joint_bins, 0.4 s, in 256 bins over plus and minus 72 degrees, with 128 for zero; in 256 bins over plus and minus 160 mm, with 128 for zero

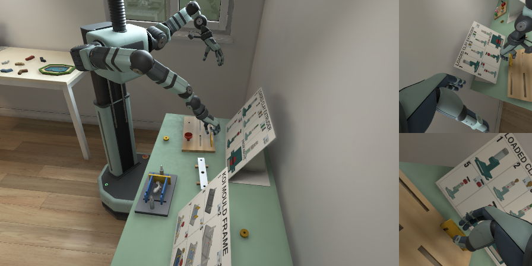R joints 103 -7 39 74 18 5 -35, 567 82 64, 0 1 -100, 81 59 1, 21, tips 13 23 104, 20 56 106, 5 56 105, -9 34 56. L joints 167 69 48 135 77 -6 -28, 401 299 330, 0 0 -100, -100 0 0, 81, tips 13 10 103, 18 -89 104, 3 -89 105, -11 -90 102. Torso joints 765. Base. Camera 1057 -772 792, -44 67 -60, 81 58 6

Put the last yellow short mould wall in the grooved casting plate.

127 127 128 127 128 128 129 67 128 128 128 128 128 128 128 128 128 128 128 128 128 128 128 128 128 128 128 255 128 128 128 128 128 128 128 128 128 128 128 128 128 128 128 128
